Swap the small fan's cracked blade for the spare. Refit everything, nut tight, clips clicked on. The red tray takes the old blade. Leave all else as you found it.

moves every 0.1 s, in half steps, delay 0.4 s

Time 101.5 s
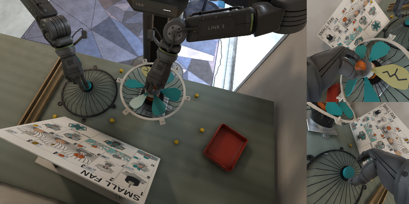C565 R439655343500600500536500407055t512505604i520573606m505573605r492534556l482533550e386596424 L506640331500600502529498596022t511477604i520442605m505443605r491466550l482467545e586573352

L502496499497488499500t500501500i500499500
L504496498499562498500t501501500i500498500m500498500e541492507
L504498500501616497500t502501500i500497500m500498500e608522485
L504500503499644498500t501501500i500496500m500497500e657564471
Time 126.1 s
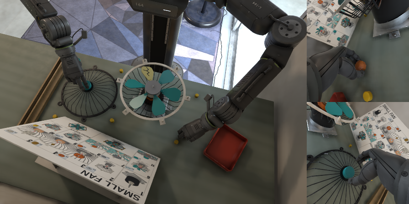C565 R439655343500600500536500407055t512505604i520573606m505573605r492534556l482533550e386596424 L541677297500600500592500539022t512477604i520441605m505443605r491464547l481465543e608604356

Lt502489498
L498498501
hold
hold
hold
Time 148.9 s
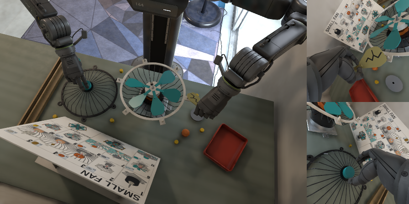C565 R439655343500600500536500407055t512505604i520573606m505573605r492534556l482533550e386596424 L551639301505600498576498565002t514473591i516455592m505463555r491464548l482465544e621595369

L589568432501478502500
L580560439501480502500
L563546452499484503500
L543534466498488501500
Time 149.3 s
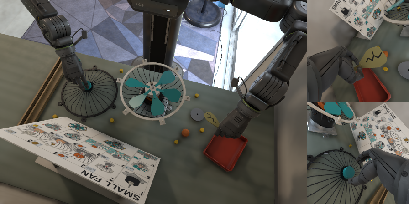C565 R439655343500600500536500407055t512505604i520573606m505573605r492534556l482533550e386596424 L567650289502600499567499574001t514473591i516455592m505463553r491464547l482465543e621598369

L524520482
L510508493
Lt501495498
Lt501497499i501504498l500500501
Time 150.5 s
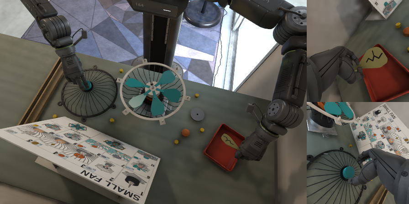C565 R439655343500600500536500407055t512505604i520573606m505573605r492534556l482533550e386596424 L582662277500600500557500582002t514474591i517455592m505463556r492465550l482466545e618603365

L495548507e493510490
L496552506
L497550504
L499546503
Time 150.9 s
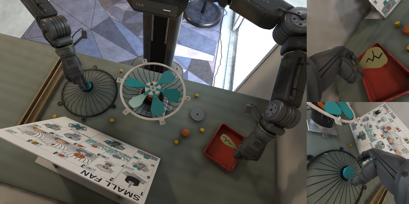C565 R439655343500600500536500407055t512505604i520573606m505573605r492534556l482533550e386596424 L582666278500600500557500582002t514474591i517455592m505463557r492465550l482466545e618604365

L499538503
L501524502
hold
hold
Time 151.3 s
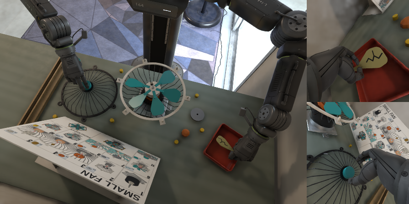C565 R439655343500600500536500407055t512505604i520573606m505573605r492534556l482533550e386596424 L581675278500600500557500582002t514474591i517455592m505463557r492465550l482466545e616606364

hold
Lt501495499l500500501
Lt501495498i500505497m500500499
Ri500501500m500499500 Ll500500499
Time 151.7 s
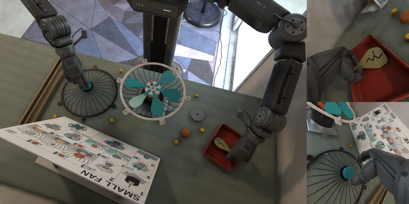C565 R439655344500600500536500407055t512505604i520573606m505573605r492534556l482533550e386596424 L581677278500600499557500582002t514474591i517455592m505463557r492465550l482466545e616608363

Rt500496500i498505500m500490497 Lm500500498r500499499
Rt500491501i496511500m499471483
Rt500486500i494513499m500467467
Rt501488499i495510498m501475465
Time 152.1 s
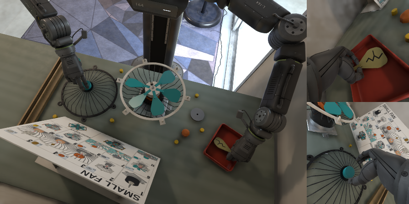C565 R439655343500600500536500407055t512505604i520573606m505573605r492534556l482533550e386596424 L581677278500600499557500582002t514474591i516456592m505463556r492465550l482466545e616608363

hold
hold
Rm500499495
Rm500500496
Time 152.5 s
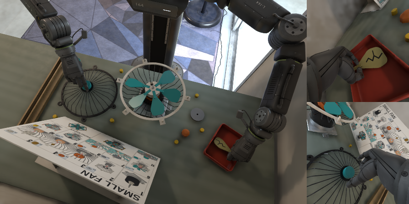C565 R439655343500600500536500407057t512493604i514587605m505539575r492534556l482533550e386596424 L581677278500600499557500582002t514474590i516456592m505463555r492464549l482466544e616608363

Lt500497499i500502499
Lt500499500i500501500
Lt500501500i500499500
Lt500502500i500499500
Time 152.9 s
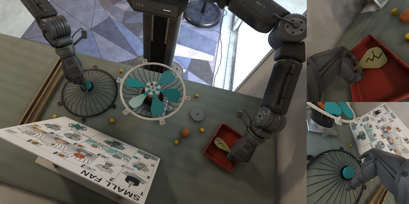C565 R439655343500600500536500407060t513490603i513588604m505536564r492534556l482533550e386596424 L581677278500600499557500582002t514474590i516456592m505463555r492464549l482466544e616608363

Lt500503500i500498499
Lt500504500i499497500
Lt500508500i499488499m500501503r500501502l500500501
Lt500506500i499489500m500500505r500501504
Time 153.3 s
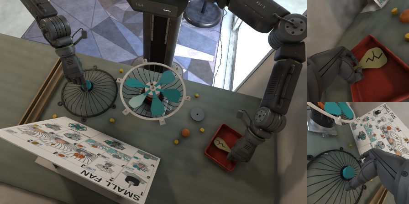C565 R439655343500600500536500407060t513490603i513588604m505536563r492534556l482533550e386596424 L581678278500600499557500582004t514475590i516454592m505463555r492464549l482466544e616608363

Lt500502500m500501506r500500503l500501504
Lt500498500r500500503
R494500510500504500500t500509500i500495501 L499488503m500500503l500501503
R482504522500510500500t500513496i500490498 L499474503r500500502l501501502
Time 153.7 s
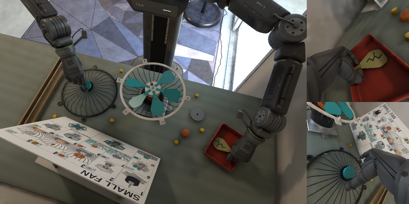C565 R439655343500600500536500407060t513490603i513588604m505536563r492534556l482533550e386596424 L581678278500600500557500582015t514482590i515445591m505463557r492465551l482466545e616608363

R463508542500520500500t500516489i500487493 L495450509t500506500i499493500r500500501l501500501
R442512564500530500500t500513487i500487486 L489428519500502500500t499511501i498488500l501500501
R426514582500538500500t500511491i500490489 L473428540500506500500t499516507i498484507r500501501
R415518596500544500500t500511496i500490494 L453446569500510500500t499515511i499483513l500500501
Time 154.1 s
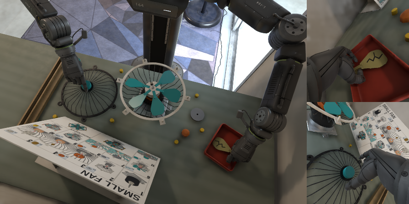C565 R438655344500600500535500406050t513497603i513583605m505536563r492534556l482533550e385596425 L581677278500600500557500582015t514480590i514442591m505463562r492465554l482467549e616607363

R410520603500548500500t501510499i501489499 L434472594500514500500t501513512i500488512e533482542
R405522606500550500500t500506500i501489500 L425490607501516502500t501507507e531488541
R407520602500550500500t500501500i501495500 L422502611501518502500t500503503
R414520597500546500500t500504500i500496500 L421510613503518501500t499501501
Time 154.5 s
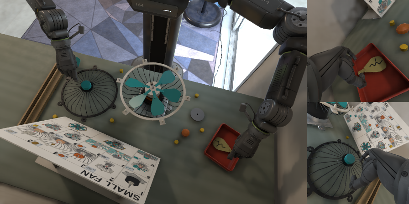C565 R429657354500600500519500402028t513512592i513569592m505536563r492534556l482533550e383600436 L579667282500600499559500581034t513492595i512428596m505463562r492466555l482467550e619604366

R428516581501540502500t500500499i501495498m500500499r500500499 L426514609503516501500
R445512565503530501500t500498499i500498499r499500500 L432516599503514501500
R465508542503520501500t501502500 L442514583501512502500
R482504522t501506498i501495498r500500499 L457512563501510502500
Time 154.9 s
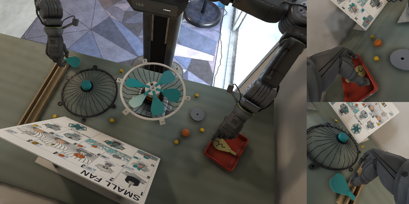C565 R412661373501600499488499401015t514519591i514558592m505536563r492534556l482533550e386608466 L565665301500600499567501575049t513502604i513419605m505463562r492466555l482467550e625602375

Rt501514495i502487494m500500498r500500497l501500498 L472508543
Rt500501500i500501501m500501501r501500500l501500500
Ri499506503r500500501 L494500510500502500500
hold
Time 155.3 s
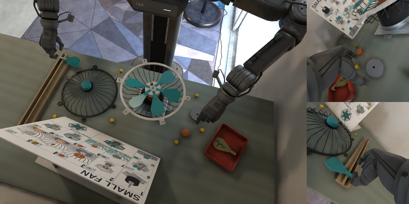C565 R404663381500600500474500403011t514521591i515555591m505536562r491534555l482533550e390611476 L555668315500600499572500570049t512503605i513419605m505463562r492466555l482467550e627603377

Rl500500501
hold
hold
hold
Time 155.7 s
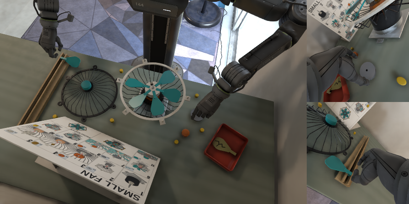C565 R404663381500600500474500404010t514524590i515555592m505537562r492534555l483533549e390611476 L553668318500600499573500569049t512503605i513419605m505463562r492466555l482467550e627604377

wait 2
R495510504
R492522506e503506505
R490532507e503508505
R492536506
R495536504
R497536504 L501500502
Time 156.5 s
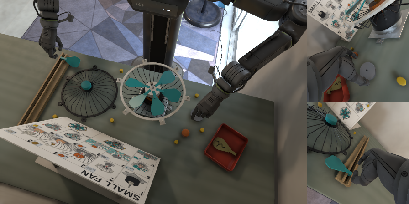C565 R404664382500600500474500403011t514523590i514556592m505537563r492534555l482533550e390611477 L553668318500600499573500569049t512503605i513419605m505463562r492466555l482467550e627604377

R499532503500498500500
R501526502
R501516502
R501508502
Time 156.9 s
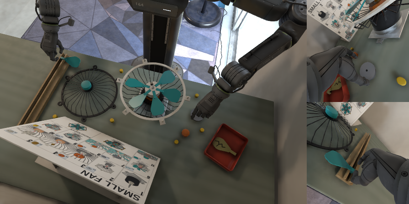C565 R402670382500600500474500403011t514523590i514556592m505537563r492534555l482533550e390611476 L553668318500600499573500569049t512503605i513419605m505463562r492466555l482467550e627603377

R501502502
Rt500503500i500497500
Rt500505500i500495500
hold
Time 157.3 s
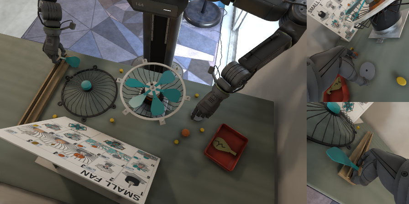C565 R403674382500600500475500403011t514523590i514556592m505537563r492534555l482533550e390611476 L553668318500600499573500569049t512503605i513419605m505463562r492466555l482467550e627603377

Ri501495500
Ri501495500
Rt500502500i501495500
Rt500502500i500495500
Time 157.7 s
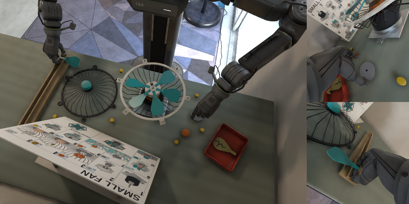C565 R403674382500600500475500403006t514526591i515552592m505537563r492534555l482533550e390611476 L553668318500600499573500569049t512503605i513419605m505463562r492466555l482467550e627603377

Rt500499499i500499499
Rt500502498i500497498m500500499r500500499l500500499
Rt501505497i501494496m500500497r500500497l500500498
Rt501507497i501493496
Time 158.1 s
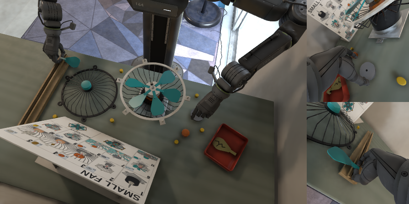C565 R403674382500600500475500403002t514527591i516548592m505537563r492534555l482533550e390611476 L553668318500600499573500569049t512503605i513419605m505463562r492466555l482467550e627603377

Rm500500497l501500498
Rt501508497i502493496m500500497r500500498l501500498
Rr500500498
Rm500500497r500500498l500500498
hold
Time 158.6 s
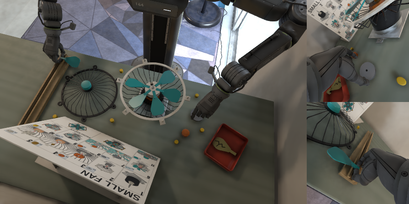C565 R403674382500600500475500403002t515528590i516546591m505537560r492534553l482533548e390611476 L553668318500600499573500569049t512503605i513419605m505463562r492466555l482467550e627603377

Rt500507497i500492496m500500498r500500498l500500498
Rm500500498r500500498
R501496502
R501488502m500500498r500501498l500501499
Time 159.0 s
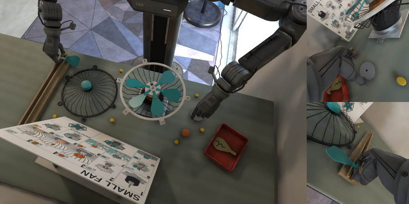C565 R403674382500600500474500403001t516528590i518547592m505537556r492534550l482533546e390611476 L553668318500600499573500569049t512503605i513419605m505463562r492466555l482467550e627603377

R501482502
R501476502
R503470501
R504460500
R517450494500492500500m500501499r500501499l500501499
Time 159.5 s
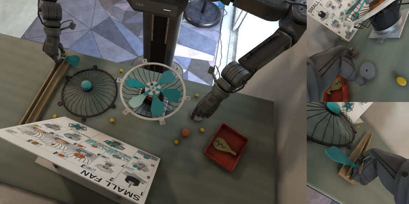C565 R402673382500600500474500403001t516528590i518546592m505537554r492534548l482534544e390611476 L553668318500600499573500569049t512503605i513419605m505463562r492466555l482467550e627603377

R540442483499476498500
R568442470500460496500
R591446458500446496500
R607450451502436495500
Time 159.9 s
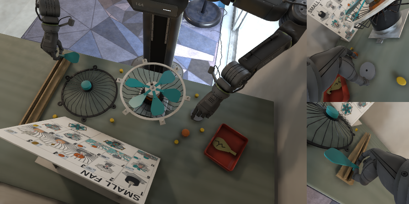C565 R403667382500600500475500403001t515528590i518546592m505537553r492535548l482534543e390611477 L553668318500600499573500569049t512503605i513419605m505463562r492466555l482467550e627603377

R615452449503432492500
R617454448503432492500
R617454448503432492500
R617454448503432492500
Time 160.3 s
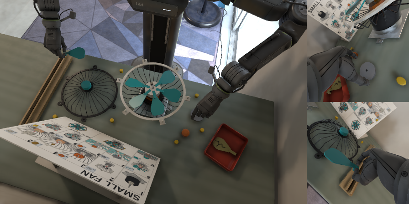C565 R416658376502600501502501400001t515528590i518546592m505538552r492535547l482535543e387608468 L553668318500600499573500569049t512503605i513419605m505463562r492466555l482467550e627603377

R618452445503430492500e499448360
R618452445503430492500t502507497r499501500
R618452445501432493500
R618454445501432493500
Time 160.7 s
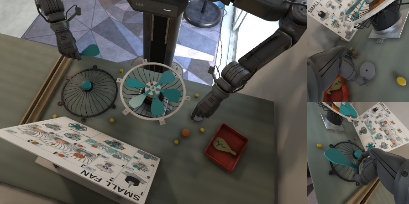C565 R435650367504600505540503408001t515528590i518546592m505538552r492535547l482535543e383603449 L553668318500600499573500569049t512503605i513419605m505463562r492466555l482467550e627603377

R619454447503432492500
R619458447503432492500e561476355
R620464444504430494500e574484355
R622474444504430494500e591498354
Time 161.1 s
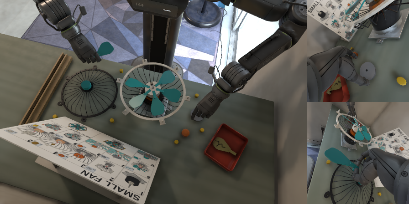C565 R455643358505599509572502431001t515528590i518546592m505538552r491536547l482535543e386594425 L553668318500600499573500569049t512503605i513419605m505463562r492466555l482467550e627604378

R624484444505428496500e608506357
R626494444505428497500
R625498446505428497500
R618504450505432497500
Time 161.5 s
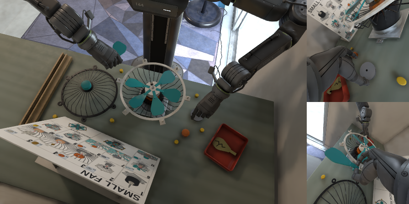C565 R474637349504599513594501465001t515528590i518546592m505538552r491536547l482535543e397591401 L553668318500600499573500569049t512503605i513419605m505463562r492466555l482467550e627603378

R605510456505438497500e649514413
R580520468504454498500e621504442
R549528481502472499500
R522528491
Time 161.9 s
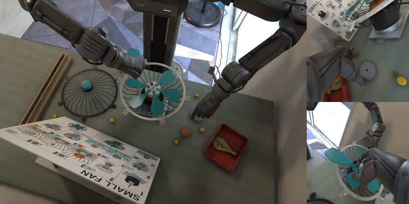C565 R495636339499598518600500506001t515528590i518546592m505538552r491536547l482535543e419594379 L554668317500600499573500569049t512503605i513419605m505463562r492466555l482467550e627603378

hold
R498508501
Rt503507497i499492495
hold
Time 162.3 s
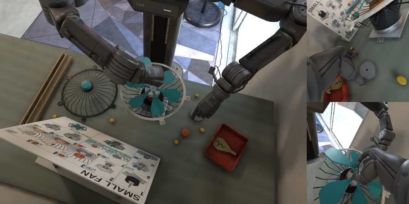C565 R506640335495598520596499527001t515528590i518546592m505538552r491536547l482535543e435596371 L554668318500600499573501569049t512503605i513419605m505463562r492466555l482467550e627603378

hold
Ri501493496
hold
hold
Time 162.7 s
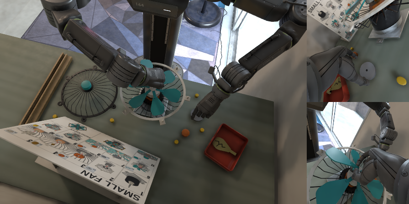C565 R506641335495598520596499527002t517528591i516546592m505538552r491536547l482535543e436596371 L554668318500600499573501569049t512503605i513419605m505463562r492466555l482467550e627603378

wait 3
R497500504
R495500504t500508496
hold
R497498504
hold
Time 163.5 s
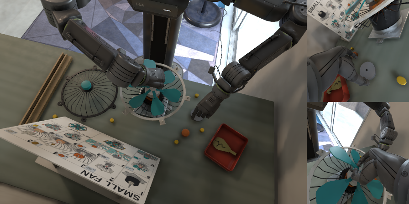C565 R506641335495598519596499527002t517528591i515546592m505538552r491536547l482535543e435596371 L554668318500600499573500569049t512503605i513419605m505463562r492466555l482467550e627603378

hold
R499500503
R499506503503500496500
R499510503506502495500
R499512503t499508497
R498510501
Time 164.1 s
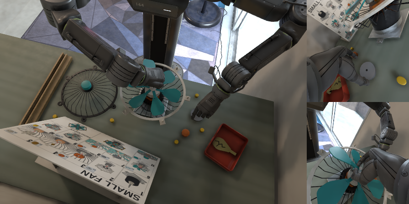C565 R506641335495598519596499527002t517528590i515546592m505538552r491536547l482535543e435596371 L554668318500600499573500569049t512503605i513419605m505463562r492466555l482467550e627603378

R499508503502500499500
R499506503
R499504503497500499500
R499504503492500497500
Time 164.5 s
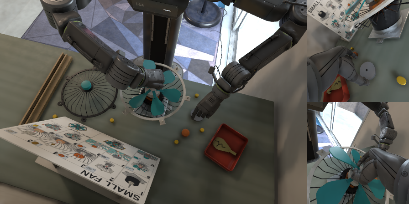C565 R506643335498597522597497526002t516528591i515546592m505538552r491536547l482535543e435598371 L554668318500600499573500569049t512503605i513419605m505463562r492466555l482467550e627603378

R497502504485500496500
R497502504475500494500
R497500504475500494500
R499500503480500496500
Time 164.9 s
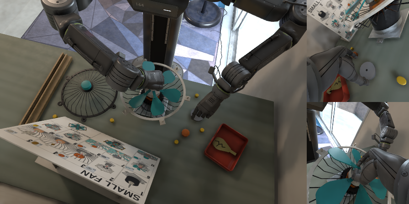C565 R506644335498597523597496526002t516528591i515546592m505538552r491536547l482535543e435599371 L554668318500600499573501569049t512503605i513419605m505463562r492466555l482467550e627603378

R499502503488500497500
R498504501e496498502
R498508501e500500500
R499508503
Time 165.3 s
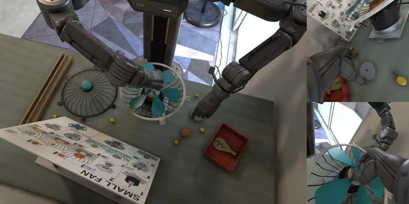C565 R506645334501599510596497526002t515528591i515546592m505538552r491536547l482535543e430599373 L554668318500600499573501568049t512503605i513419605m505463562r492466555l482467550e627603378

R497508504
hold
hold
R499500503
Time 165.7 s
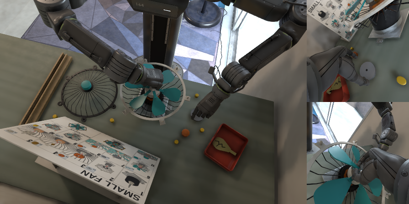C565 R506646334501600506596497526002t515528591i515546592m505538552r491536547l482535543e430598373 L554668318500600499573500569049t512503605i513419605m505463562r492466555l482467550e627604378

hold
hold
hold
Rt500505498i501494497
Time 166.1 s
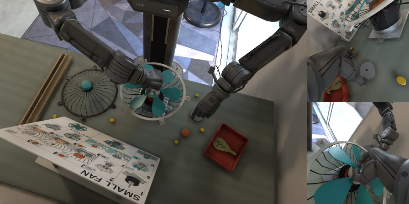C565 R506646334501600506596497526002t515528591i515546592m505538552r491536547l482535543e429599373 L554668318500600499573501569049t512503605i513419605m505463562r492466555l482467550e627603378

Rt500501499i500498499
Rt500499500i500501500
Rt500498500i500502500
Rt500498500i499503500
Rt500497500
Rt500493502i499508500m500499502r500500501l500500501
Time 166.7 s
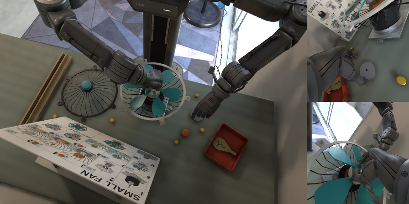C565 R506646334501600506596497526002t515528590i515546592m505538552r491536547l482535543e429599373 L554668318500600499573501569049t512503605i513419605m505463562r492466555l482467550e627604378

Rt499493501i499508500m500499505r500498503l500499503
Rt499494500i499508499r500498506l501497504
Rt499496500i500502500m500500505r500499503l500499503
R497498504i500499500m500500505r500500502
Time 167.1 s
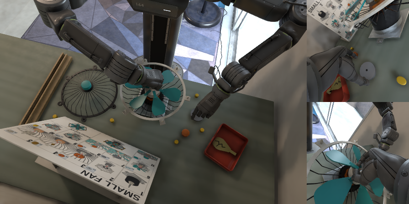C565 R506646334501600506596497526006t515525590i515549592m505538552r491536547l482535543e429599373 L554668318500600499573500569049t512503605i513419605m505463562r492466555l482467550e627604378

R496492506r500500502l500500501
R495486507t500501500m500500503r500499504l501499503
R495482509i500499500
R495482509t500505499i501496499m500499500r500500501l501500501
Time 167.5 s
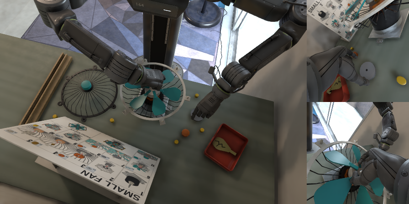C565 R506646334501600506596497526015t514519590i514557591m505537558r491534552l482533547e429599373 L554668318500600499573501569049t512503605i513419605m505463562r492466555l482467550e627604378

R496486506t500502500i500499500m500500501r500500501l500500501
Ri500499500
Rt500501500i499502500
Rt500502500i500497500
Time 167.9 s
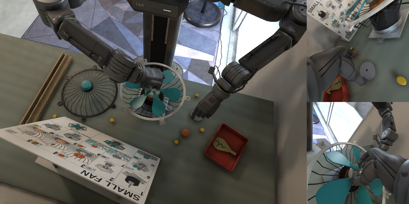C565 R505645335501600506596497526014t514520590i514555592m505537562r491534555l482533549e429598374 L554668318500600499573500569049t512503605i513419605m505463562r492466555l482467550e627604378

Rt501505500i501495500
hold
Rt500504500i500495500
Ri500495500
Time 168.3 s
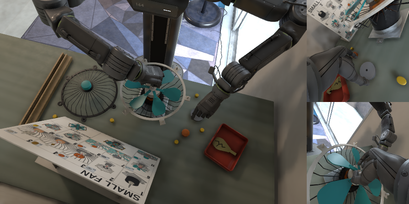C565 R505643335501600506596497526010t514523590i515554591m505537563r491534556l482532550e428597374 L554668318500600499573500569049t512503605i513419605m505463562r492466555l482467550e627604378

Rt500502500
Rt500502500i501495500
Rt500503500
Rt500504500
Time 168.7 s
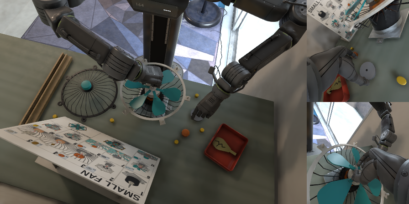C565 R505643335501600506596497526002t515528590i515548592m505537563r491534556l482532550e428597374 L554668318500600499573500569049t512503605i513419605m505463562r492466555l482467550e627604378

Rt500504500
R499500503t500504500
R499502503t500504500
R500506500t500500499i500499499
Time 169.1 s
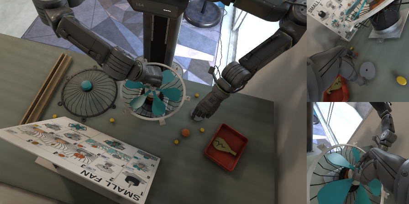C565 R505643335501600506596497526000t515530590i516543592m505537563r491534556l482532550e428597374 L554668318500600499573500569049t512503605i513419605m505463562r492466555l482467550e627604378

R499508498t500502498i500496498m500500499r500500499l501500499
R499510498m500500497r500500498l501501498
R499510498t501504498i501495497r500500497
R500510500t501502499i501497498m500500497l500500498
